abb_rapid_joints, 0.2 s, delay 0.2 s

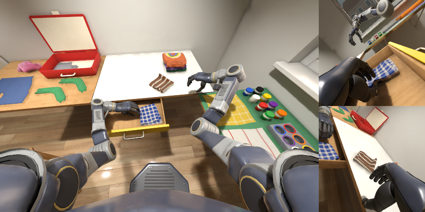R joints 0 47 32 73 27 -100 -69, 600 -218 862, 15 19 -97, 60 76 24, 52, tips 15 13 125, 21 80 126, 4 81 125, -12 81 121, -27 83 109. L joints 18 29 7 54 63 -104 -103, 489 166 717, 7 -54 -84, -10 84 -54, 23, tips 15 -28 124, 21 -66 125, 4 -66 125, -13 -66 122, -28 -68 109. Torso joints 500. Base. Head 0 54. Camera 107 0 1351, 58 0 -82, 0 -100 0
T_ROB_R: MoveAbsJ [-0.4,47.2,32.4,72.6,26.7,-100.2,-68.9], vmax, fine, tool0;
T_ROB_R: g_MoveTo 52.3;
T_ROB_R: Set_thumb [15.0,13.2,124.6];
T_ROB_R: Set_index [21.2,80.4,125.6];
T_ROB_R: Set_middle [4.1,80.5,125.2];
T_ROB_R: Set_ring [-12.5,80.6,121.3];
T_ROB_R: Set_little [-27.2,82.6,109.1];
T_ROB_L: MoveAbsJ [18.4,29.4,7.3,53.7,63.4,-103.7,-103.3], vmax, fine, tool0;
T_ROB_L: g_MoveTo 23.4;
T_ROB_L: Set_thumb [15.2,-27.7,124.2];
T_ROB_L: Set_index [20.8,-66.1,125.5];
T_ROB_L: Set_middle [4.3,-66.1,125.3];
T_ROB_L: Set_ring [-12.6,-66.4,121.9];
T_ROB_L: Set_little [-27.7,-68.3,108.9];
Set_torso [499.6];
Set_base [0.0,0.0,0.0];
Set_head [0.1,54.4];

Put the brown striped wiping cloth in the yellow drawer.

T_ROB_R: Set_thumb [14.9,13.3,124.6];
T_ROB_R: Set_index [20.7,80.8,124.9];
T_ROB_R: Set_middle [3.8,80.9,125.1];
T_ROB_R: Set_ring [-12.5,80.6,121.2];
T_ROB_L: MoveAbsJ [19.3,29.4,7.5,60.5,62.6,-106.5,-97.4], vmax, fine, tool0;
T_ROB_L: g_MoveTo 23.3;
T_ROB_L: Set_thumb [15.2,-27.8,124.2];
T_ROB_L: Set_index [21.5,-66.8,125.1];
T_ROB_L: Set_middle [4.2,-66.4,125.5];
T_ROB_L: Set_ring [-13.0,-65.8,122.0];
T_ROB_L: Set_little [-27.8,-67.8,108.7];
Set_base [0.1,0.0,0.0];
Set_head [0.2,54.4];
